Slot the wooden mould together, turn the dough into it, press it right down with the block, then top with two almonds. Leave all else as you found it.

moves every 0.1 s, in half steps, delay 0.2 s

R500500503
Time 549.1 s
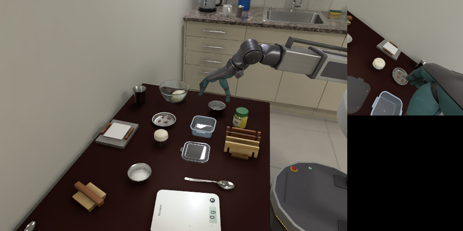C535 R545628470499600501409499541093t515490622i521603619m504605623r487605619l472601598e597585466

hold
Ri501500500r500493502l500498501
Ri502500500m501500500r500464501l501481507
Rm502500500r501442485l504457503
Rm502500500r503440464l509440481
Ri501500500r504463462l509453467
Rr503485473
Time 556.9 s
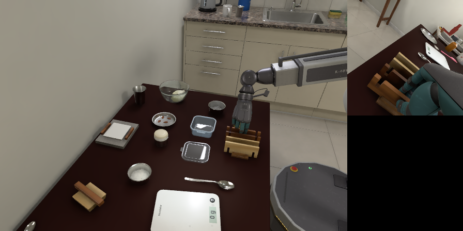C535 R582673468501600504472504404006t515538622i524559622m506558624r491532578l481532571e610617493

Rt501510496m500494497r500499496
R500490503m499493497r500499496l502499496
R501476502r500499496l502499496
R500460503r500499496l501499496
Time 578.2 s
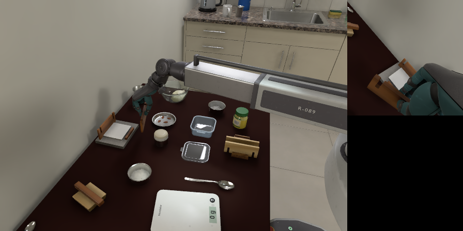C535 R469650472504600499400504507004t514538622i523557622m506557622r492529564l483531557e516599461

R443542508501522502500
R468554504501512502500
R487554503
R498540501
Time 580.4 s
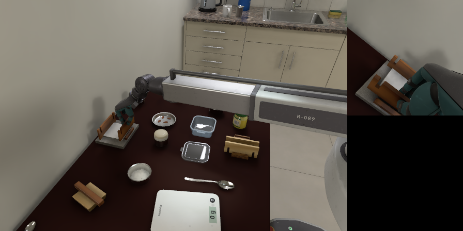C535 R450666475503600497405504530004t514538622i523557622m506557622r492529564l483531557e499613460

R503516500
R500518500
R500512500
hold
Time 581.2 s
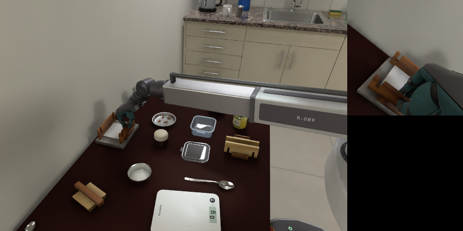C535 R451670475503600496405504530004t514538622i523557622m506557622r492529564l483531557e499617460

Rr499500500
Rt500499500i500502501m500502500r499500500
Rr500500499
Rt500498500i500503501m500503500r500500499
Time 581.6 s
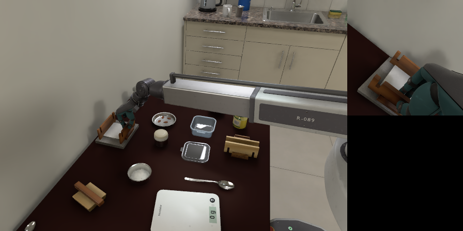C535 R451671475503600496405504530007t514536622i523558622m506558622r492529564l483531557e499617460

Rt500498500m500502500r500500503l500500502
Rt501498500l500500505
Rr500501509l500501509
R498490501l500501507
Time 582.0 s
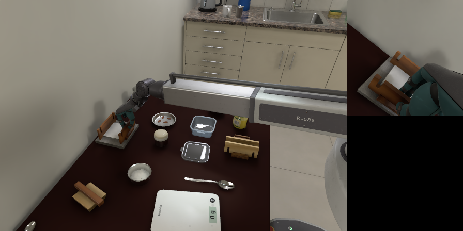C535 R451671475503600496405504530012t514534622i523561623m506561622r492529566l482530558e499617460

R498470501m500501501l500501503
R512456499500506500500r499501503l500501502
R535456496500516500500i501501500r499502504l500501505
R552464492502526499500
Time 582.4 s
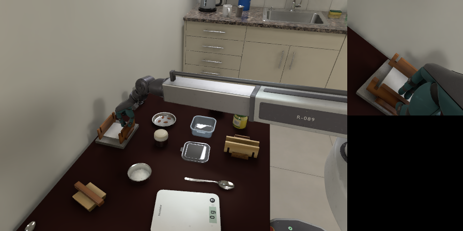C535 R451667475503600496405504531013t515533622i523561623m506562623r492530574l482531565e499615460

R564480491502534499500l500501502
R571492491500538497500l500500502
R572498492499538498500
R571500491500538500500
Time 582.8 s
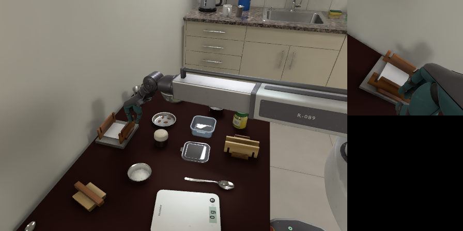C535 R462661473502600496413504549014t515533622i524562623m506562623r491532578l482532569e508608454

R571502491502538499500
R571504491500538497500
R571504491500538497500
R571504491500538497500
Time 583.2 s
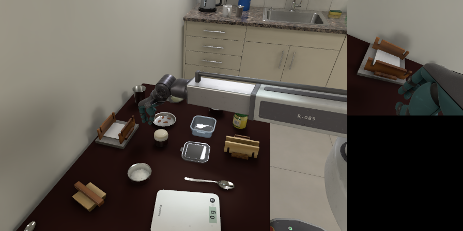C535 R477660471501600496430504571014t515533622i524562623m506562623r491532578l482532570e520608445

R570504489500538497500
R570504489500538497500
R571504491500538497500
R571502491500538497500
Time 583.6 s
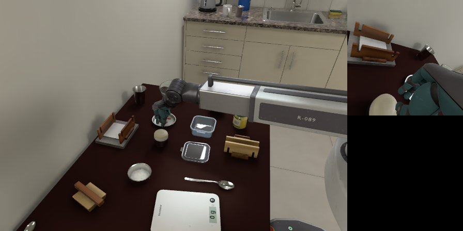C535 R492661468500600496452504588014t515533622i524562623m506562623r491532578l482532570e530608438

R571502491500538497500
R571504491500538497500
R569504492500538497500
R571504491500540497500
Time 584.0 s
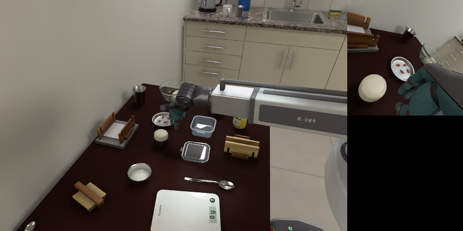C535 R507661466499600496478504597014t515533622i524562623m506562623r491532578l482532570e539608431

R571504491500538497500
R570504489499538496500
R568504490499538496500
R562504492500534497500
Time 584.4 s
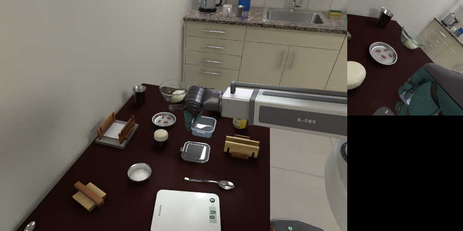C535 R522662464499600497505503600014t515533622i524562623m506562623r491532578l482532570e547608427

R546504495500526497500
R528502496499516498500
R512502499
hold
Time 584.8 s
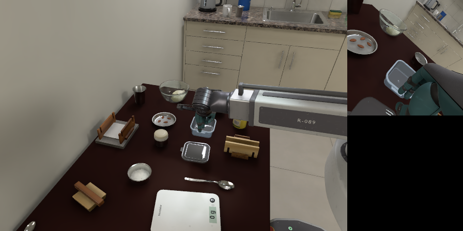C535 R534663462499600497527503596014t515533622i524562623m506562623r491532578l482532570e553609425

hold
hold
hold
R500500503 B499500500
B492498500
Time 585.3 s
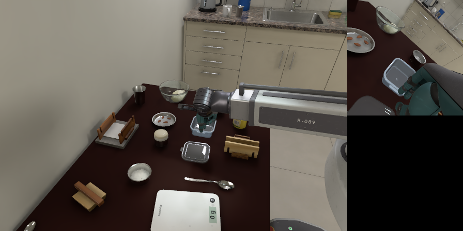C535 R535663462499600497528503596014t515533622i524562623m506562623r491532578l482532570e553609425

B479496500
B464493500
B452490500
B444488500
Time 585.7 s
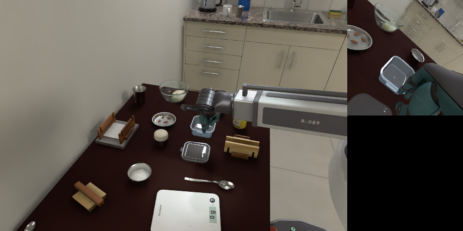C535 R540663461499600497528503596014t515533622i524562623m506562623r491532578l482532570e557609424

B441488500
B444489500
B452490500
B462492500
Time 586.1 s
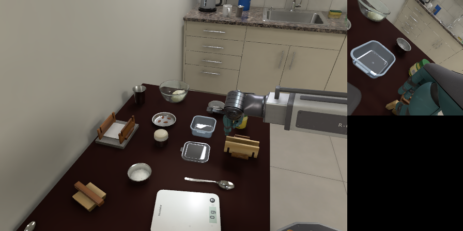C535 R564662456499600497528503596014t515533622i524562623m506562623r491532578l482532570e579609419

B476495500
B490498500
hold
hold
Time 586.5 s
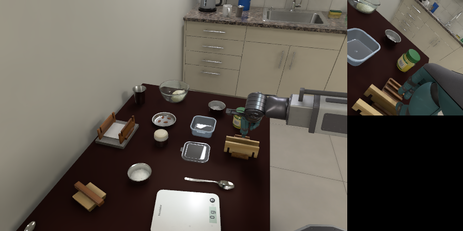C535 R578662453499600497528504596014t515533622i524562623m506562623r491532578l482532570e595609416

hold
hold
hold
hold
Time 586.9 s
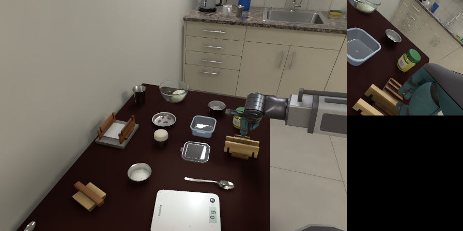C535 R577663453499600497528503596014t515533622i524562623m506562623r491532578l482532570e596609416

R498514501
R500528500
R500534500
R500534500
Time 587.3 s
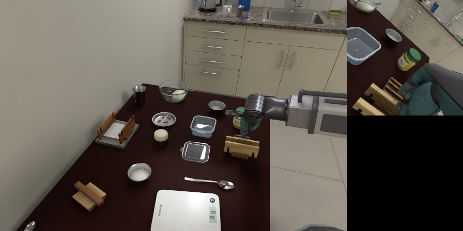C535 R577664453499600497528503596014t515533622i524562623m506562623r491532578l482532570e596609416

R500530503
R500526503
R498514501
hold
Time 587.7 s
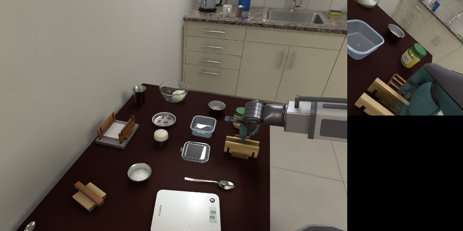C535 R578671453499600497528503596014t515533622i524562623m506562623r491532578l482532570e596615416

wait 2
Rt500504500i500496499m500496500
Rt500505500i500495499m500494500
Rt500505500m500494500
Rt500505500i500499500m500494500
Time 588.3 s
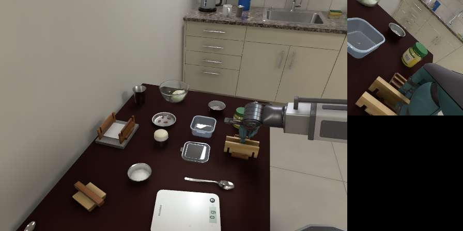C535 R577672453499600497528503596012t515534622i524561623m506561623r491532578l482532570e596617416

R501502502t500500499i500497499m500499499
Rt500500499i500495499
Ri500497499
R498500501t501508498i499500500m500495499l501500500
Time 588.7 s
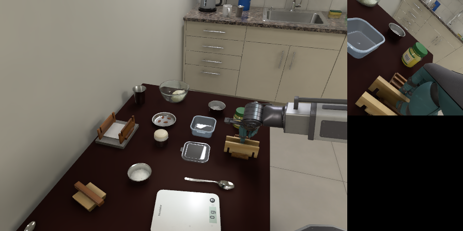C535 R578672453499600497528503596006t515536623i524557622m507557624r491532578l482532570e596617416

Rt501513496i498498500m499493498r500499496l501500497
Rt501514495i498497499m499492497l502499496
R498488501i499496499r500499496
R498468501t501512496r500499496l502500496
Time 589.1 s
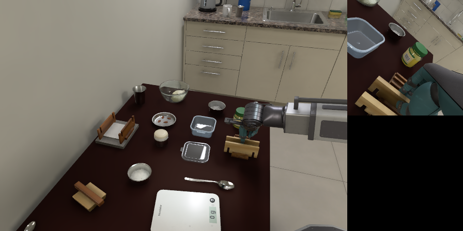C535 R578672453499600497528503596005t515536622i524556622m507556623r491532578l482532570e596617416

R498448501r500499496l502500496
R498436501r500499496l501499496
R482438506r500499496l501499496
R454450515
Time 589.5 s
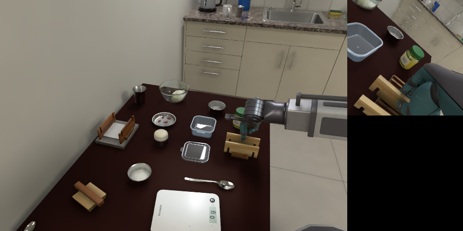C535 R577666453499600497528504596004t515537622i524556622m506556623r491530573l483531564e596612416

R427466521r500499496l500500498
R411478526
R402486527r500500496l500501498
R396488530r500500496
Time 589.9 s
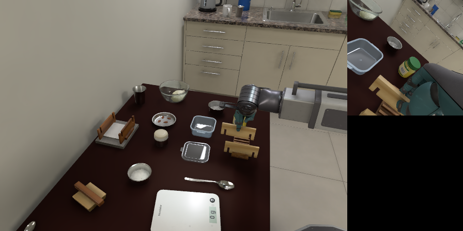C535 R569655455499600497528504596004t515537622i524556622m506556623r492529569l484530559e588603418

R394492529
R390494532r500500496
R389494533498500501500
R390494532
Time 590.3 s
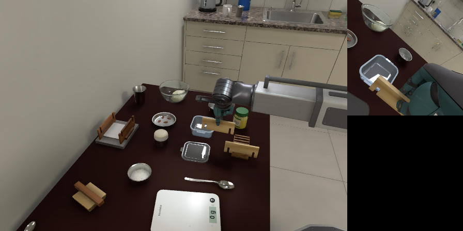C535 R548653461500600496529504596004t515537622i524556622m506556623r492529566l483531557e567601425

R402494527
R425496520
R453496514
R479498506
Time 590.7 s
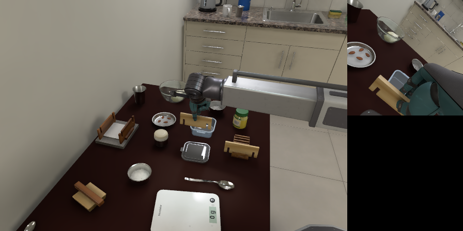C535 R525651467500600496529504596004t515537622i524556622m506556623r492529564l483531556e544600432

hold
hold
Rt500511496m499491496
B502500500
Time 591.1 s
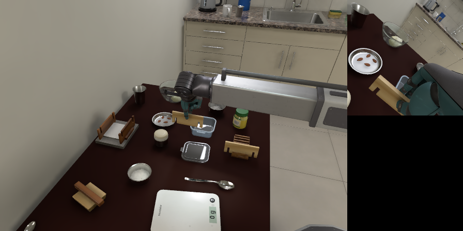C535 R519651469499600496529504596004t515537622i524556622m506556623r492529564l483531556e538600434

B509501500
B520502500
B530503500
B539504501
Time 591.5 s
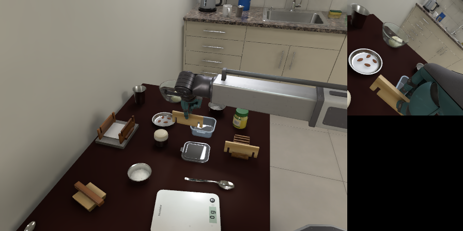C535 R519651469499600496528504596004t515537622i524556622m505555623r492529564l483531556e537600434

B547505501
B554506500
B560507500
B563507501
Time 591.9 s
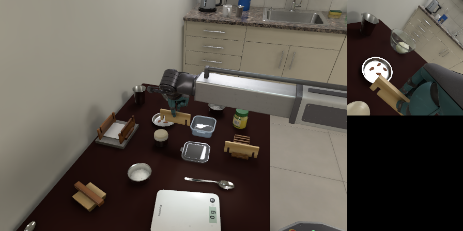C535 R503651474499600496528504596004t515537622i524556622m505555623r492529564l483531556e522600438

B565507501
B564507501
B561506500
B557506500
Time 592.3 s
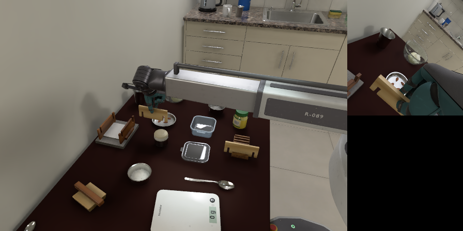C535 R478651481499600496528504596004t515537622i524556622m505555623r492529564l483531556e497600446

B552506500
B545505501
B536504501
B527503500
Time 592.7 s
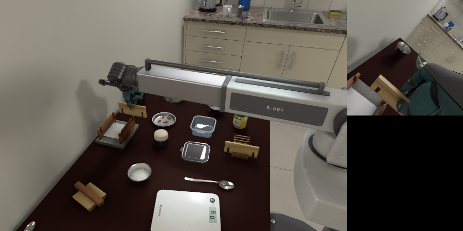C535 R454651488499600496528504596004t515537622i524556622m505555623r492529564l483531556e474600453

B516502500
Rt499511496
hold
hold
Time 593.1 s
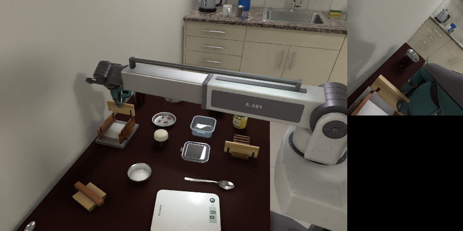C535 R442651492499600496528504596004t515537622i524556622m505555623r492529564l483531556e462600456

hold
hold
hold
hold
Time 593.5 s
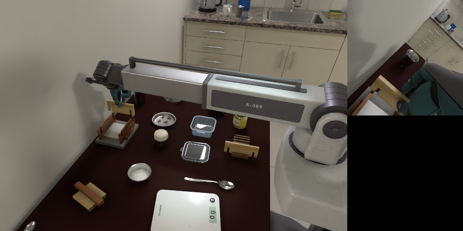C535 R443651491499600496528504596004t514537622i523556621m505555623r492529564l483531556e462600456

R498504507
R495510514
hold
R498502504
hold
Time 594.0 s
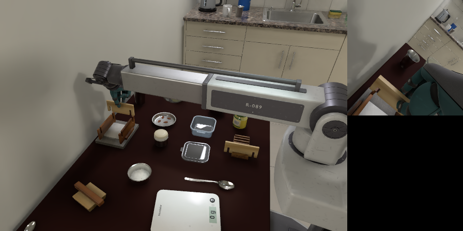C535 R442652493499600496528504596004t514537622i523556621m505555623r492529564l483531556e462601457

hold
R500504500503498500500
R502510499506496501500
R503514498506496501500
R502512499504496502500
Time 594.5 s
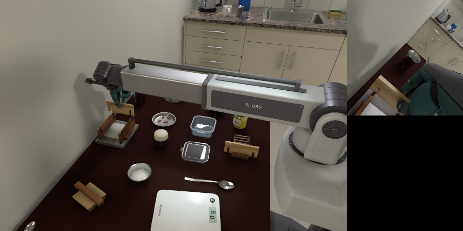C535 R442653493499600497527504596004t514537622i523556621m505555623r492529564l483531556e462601457

R500508500503496500500
R501502502
R501500502
hold
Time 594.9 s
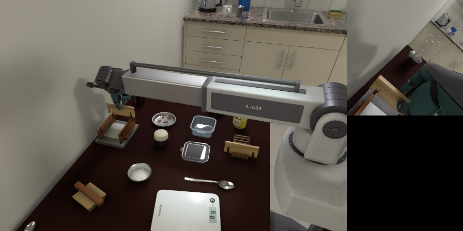C535 R442655492498600500524501597004t514537622i523556621m505555623r492529564l483531556e463604455

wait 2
R501504502498500501500
R501508502
R501512502
R500512500
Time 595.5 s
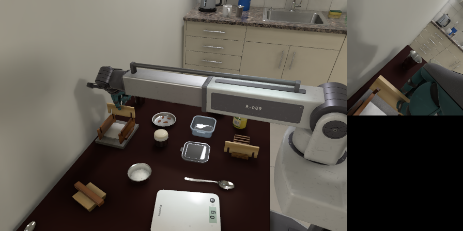C535 R442656493498600499524501597004t514537622i523556621m505555623r492529564l483531556e463604455

R500512500
hold
hold
hold
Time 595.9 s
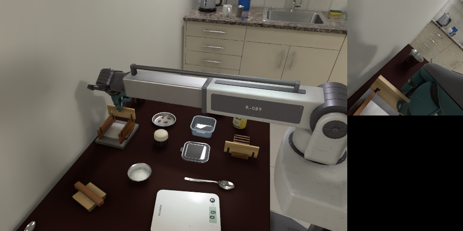C535 R443658492498600499524501597004t514537622i523556621m505555623r492529564l483531556e464606455

R498504501499498498500
R497506502
R498512504
R500520503
R500524500
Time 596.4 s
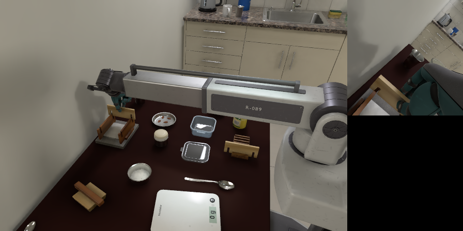C535 R442658493499600499523501597004t514537622i523556621m505555623r492529564l483531556e463607456

R500524500
R500522500
R501516502
R501496502
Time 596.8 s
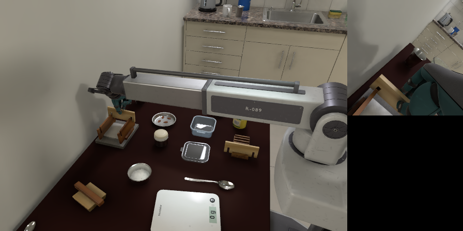C535 R442662493499600499523501597004t514537622i523556621m505555623r492529564l483531556e463610456

R501480502
R498482501
R498492501
hold
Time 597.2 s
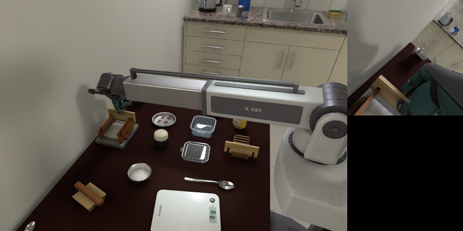C535 R442662493499600499523501597004t514537622i523556621m505555623r492529564l483531556e463610456

hold
Rt500505498i500499500m500496498r500500499
R501498502t499500500i500499500m500501500r500500499l500500499
Rt500499500i500501500r499500500l500500499
Rm500501500r499500500l500500501
Ri500501501m500501500r501500500l500500501
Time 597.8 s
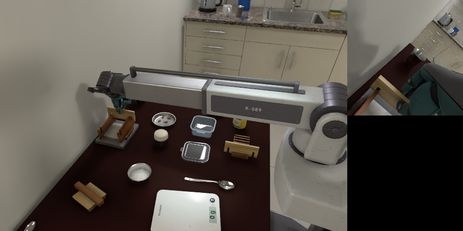C535 R442661493499600499523501597005t514535623i524556621m505555623r492529564l483531556e463609456

Rt500499500i500502501m500501500r501500500
Rt500495500i500505501m500505500l501500501
Rt501493499i500508501m500509499r499500503l500500505
R500500500t501492499i500510500m500511499r499502510l500500509
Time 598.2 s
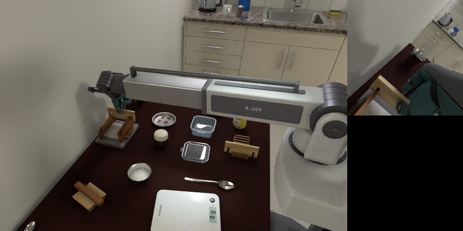C535 R442660493499600499523501597008t514535623i524557622m505557623r492529565l482531556e463609456

Rt501491500i500512501m501511500l500500506
Rt500490500i500512500m501511500l500501508
Rt500489500i500511499m501511500r500501504
Rt500489500i500510499m500511500l500501502
